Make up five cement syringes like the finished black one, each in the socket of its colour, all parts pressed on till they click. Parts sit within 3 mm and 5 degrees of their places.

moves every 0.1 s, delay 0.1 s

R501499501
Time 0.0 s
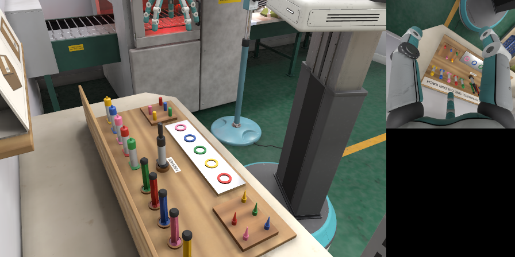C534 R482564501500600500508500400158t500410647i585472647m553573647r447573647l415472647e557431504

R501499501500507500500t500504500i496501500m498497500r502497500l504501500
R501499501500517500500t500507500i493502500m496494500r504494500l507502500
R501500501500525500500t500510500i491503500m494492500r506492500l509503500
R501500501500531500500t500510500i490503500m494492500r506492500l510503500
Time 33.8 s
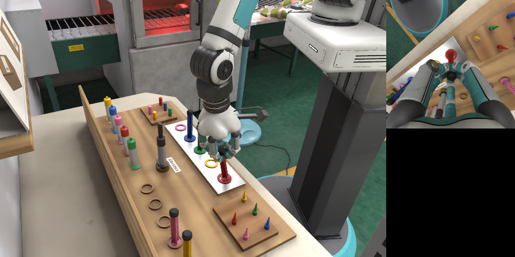C534 R520619393516598508413518454006t500490645i507497643m507509645r494509645l493497643e555476431

R500499501499501502500
R504499503497500505500i483514484m481472471
R508499504496499507500
R509499505495500509500
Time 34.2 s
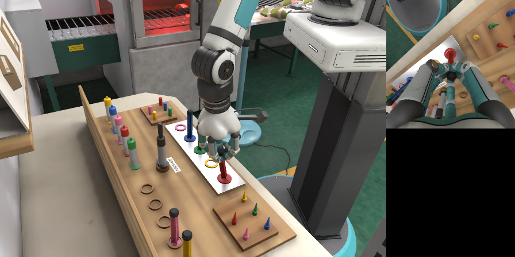C534 R520619393513599506412514454006t500490645i506497643m507509645r494509645l493497643e556474431

R509499505495500509500
R508500505496500508500i484515485m481471470r518470470l516514486
R507502504497500506500
R505505503498500504500
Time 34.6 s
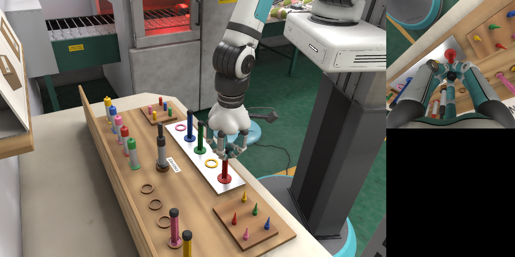C534 R523619395501600500412500453006t500490645i507497643m507509645r494509645l493497643e560469433

R503509503
R503514503
R503517503t500522484i475509477m481474474r519473473l525509477
R503517502
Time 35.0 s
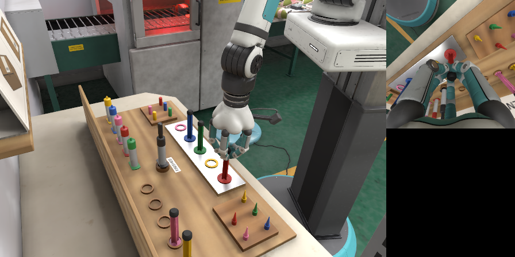C534 R524620395496600497412495453006t500490645i506497643m506509645r494509645l493497643e561469433

Rt500523483i474510476m480473473r520472472l526510476
Rt500525482i473510475m480472471r521471470l527511475
R503516503t500525481i473511474m479471470r521471469l528511474
R503515503t500520486i478509481m483477479r517476478l522509481
R502510502t500507496i492503495m494491494r506491494l508503495
R502505501t500499500i500500501m500500501r500500501l500500501
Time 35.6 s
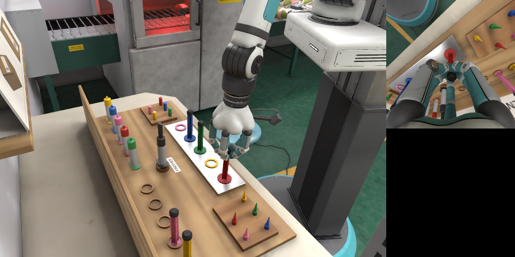C534 R524620395496600497412495453006t500489645i505496642m506509644r494509645l494497642e561469433

R501503501i501500500m501500500r500501500l499500500
R501502501m500500499
Rt500500499i501500499m500501499r500500499l500500499
Rt500498500i503500500m502502500r499502500l498500500
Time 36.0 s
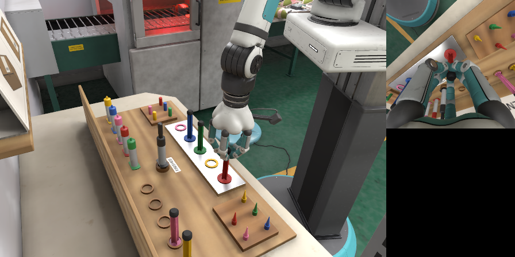C534 R524620395497600498412496453009t500487645i507495643m507510645r492510645l492496643e561469433

R501501501t500491500i511499501m505507501r496507500l491498501
R501499501t500485501i519498503m509512502r493512501l483496503
R501490501t500488501i520497503r492513501l480496503
R501479501t500494501i511498503m504506501r495506501l490498503
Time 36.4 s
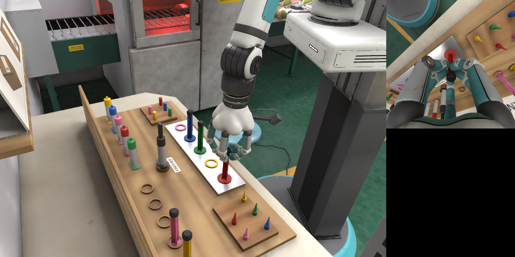C534 R524620395497600498412497453024t500479645i515495643m511516645r489516645l485494644e561469433

R500466499i503499502m501501501r498501501
R498459494500500499500t500501500i499499501l501500501
R492468479t500501500
R485482463l501500500
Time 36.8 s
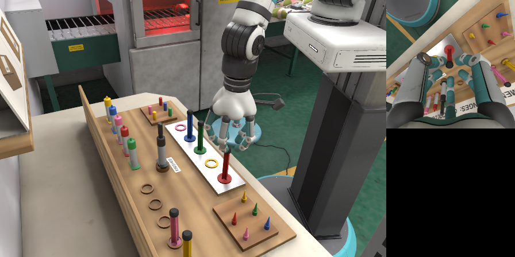C534 R524607394497600498412497453037t500473646i526492647m515521647r484522646l474492647e567462438

R482494454501500499500
R481498452
R481500453
R481501454500500500500
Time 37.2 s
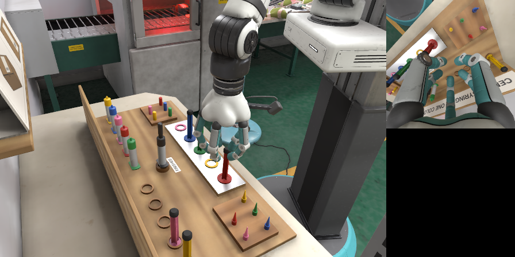C534 R516603376499600499412498453036t500474646i525492646m515521647r484521646l475492647e565468431

R482503454
R482505454500500500500
R482506454500500500500
R482507455500500500500
